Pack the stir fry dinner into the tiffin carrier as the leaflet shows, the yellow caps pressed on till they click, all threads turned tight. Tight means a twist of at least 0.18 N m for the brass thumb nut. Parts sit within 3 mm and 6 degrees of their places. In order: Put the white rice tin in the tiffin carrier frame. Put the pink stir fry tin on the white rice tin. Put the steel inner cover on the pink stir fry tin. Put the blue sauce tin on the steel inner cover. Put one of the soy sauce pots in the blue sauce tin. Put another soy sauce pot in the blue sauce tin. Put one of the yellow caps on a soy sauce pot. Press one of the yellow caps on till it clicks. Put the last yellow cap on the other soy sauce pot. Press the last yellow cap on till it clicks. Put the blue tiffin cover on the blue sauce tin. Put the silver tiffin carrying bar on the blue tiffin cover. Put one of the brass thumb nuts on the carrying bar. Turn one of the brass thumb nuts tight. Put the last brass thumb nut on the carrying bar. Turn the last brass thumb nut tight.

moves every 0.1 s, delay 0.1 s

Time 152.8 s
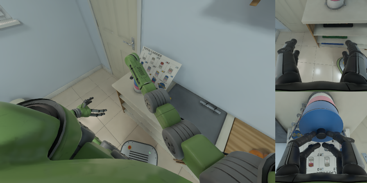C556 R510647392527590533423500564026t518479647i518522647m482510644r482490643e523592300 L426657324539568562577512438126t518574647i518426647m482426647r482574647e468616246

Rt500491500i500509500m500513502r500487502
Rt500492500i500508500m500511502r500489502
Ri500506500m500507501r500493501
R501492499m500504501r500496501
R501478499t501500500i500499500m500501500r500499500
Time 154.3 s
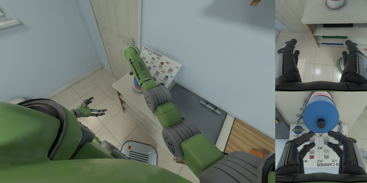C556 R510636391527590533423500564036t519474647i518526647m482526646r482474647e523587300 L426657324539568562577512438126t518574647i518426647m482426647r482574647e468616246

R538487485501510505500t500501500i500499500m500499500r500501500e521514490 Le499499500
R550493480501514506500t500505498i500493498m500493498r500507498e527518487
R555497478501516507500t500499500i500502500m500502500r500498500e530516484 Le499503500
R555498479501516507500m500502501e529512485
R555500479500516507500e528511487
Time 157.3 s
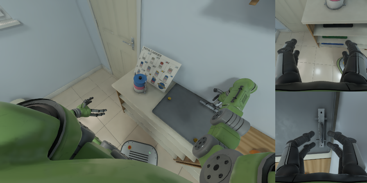C556 R660667334505600507568491573033t519476647i518525646m482524647r482475647e600600277 L425657324539568562577513438126t518574647i518426647m482426647r482574647e467617246

hold
hold
hold
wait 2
R497499500
hold
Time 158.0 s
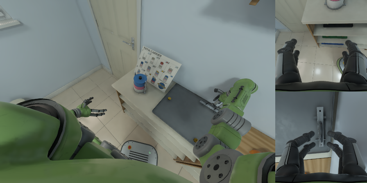C556 R660667334506600507568491573033t519476647i518525646m482524647r482475647e600600277 L425657324539568562577513438126t518574647i518426647m482426647r482574647e467617246

R498499500
hold
hold
R500509499
R500519500
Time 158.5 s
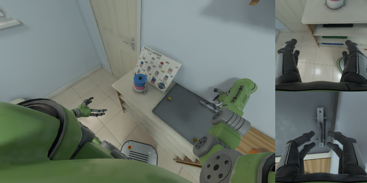C556 R660667334506600507568491573033t519476647i518525646m482524647r482475647e599600277 L425657324539568562577513438126t518574647i518426647m482426647r482574647e467617246

R500523500
R501522500
R501519501
R500516500
R499512500
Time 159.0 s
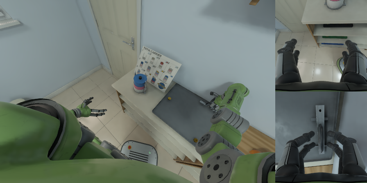C556 R660680335505600507568491573033t519476647i518525646m482524647r482475647e601602279 L425657324539568562577513438126t518574647i518426647m482426647r482574647e467617246

R499510500
R500508500
R499507500
R500503500
R499501499
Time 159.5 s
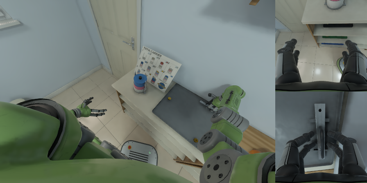C556 R661685335506600507568491573033t519476647i518525646m482524647r482475647e602603280 L425657324539568562577513438126t518574647i518426647m482426647r482574647e467617246

hold
Rt500503500i500498501m500497500r500503500
Rt500505500i500493501m500495500r500505500
Rt500506500i500490500m500495500
Rt500506500i500494500m500495500r500505500
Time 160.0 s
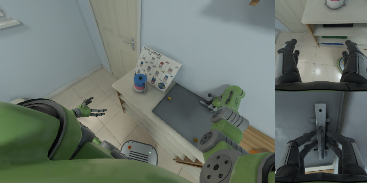C556 R661685335506600507568491573025t519479647i518519647m482521647r482479647e603603280 L425657324539568562577513438126t518574647i518426647m482426647r482574647e468617247

Rt500506500i500499500m500495500r500505500
Rm500496500r500505500
Rt500507497i500490496m500491497r500508497
Rt500513494i500480492m500482492r500516493
Rt500517492i500475488m500476488r500522489
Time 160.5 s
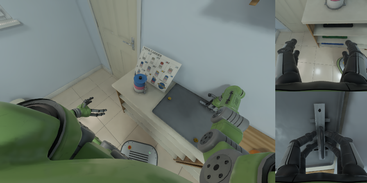C556 R661685335506600507568491573017t519483646i518516646m482517646r482483646e603603280 L425657324539568562577513438126t518574647i518426647m482426647r482574647e467617247

Ri500476489r500522490
hold
Ri500477490m500478490
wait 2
R499486499
R499474499
